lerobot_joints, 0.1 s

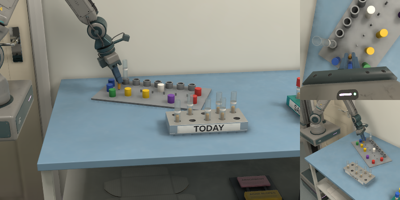R joints -49 31 -23 121 36 13 -21, 501 233 903, 32 11 -94, 30 -95 -1, 11. Torso joints 532. Base. Camera 501 -1449 1492, 7 92 -38, 100 -8 -1
{"j1.pos": -48.5, "j2.pos": 30.7, "j3.pos": -22.9, "j4.pos": 121.3, "j5.pos": 36.4, "j6.pos": 12.8, "j7.pos": -21.4, "grip.pos": 10, "t1.pos": 532.0, "forward.pos": 0.0, "left.pos": 0.0, "turn_left.pos": 0.0}

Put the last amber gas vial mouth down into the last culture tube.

{"j1.pos": -54.4, "j2.pos": 27.8, "j3.pos": -29.7, "j4.pos": 120.0, "j5.pos": 32.6, "j6.pos": 18.2, "j7.pos": -17.2, "grip.pos": 8, "t1.pos": 532.1, "forward.pos": 0.1, "left.pos": 0.0, "turn_left.pos": 0.0}
